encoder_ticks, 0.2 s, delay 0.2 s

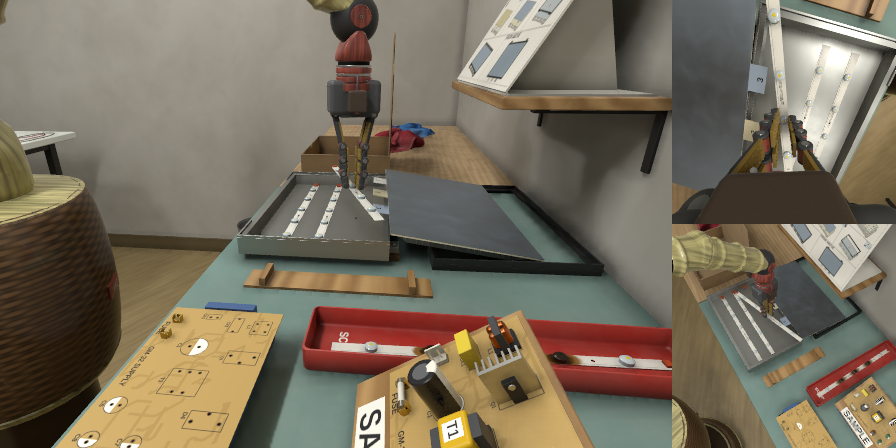R joints 1 31 11 90 -1 48 95, 665 -8 90, -1 -1 -100, -100 9 1, 13. Torso joints 170. Base. Camera 455 -744 300, 22 90 -37, 97 -23 0
2055,2400,2174,3072,2041,2594,3128,13,170,0,0,2048

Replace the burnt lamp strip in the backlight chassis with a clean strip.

2012,2439,2175,3033,2044,2591,3342,0,170,0,0,2048
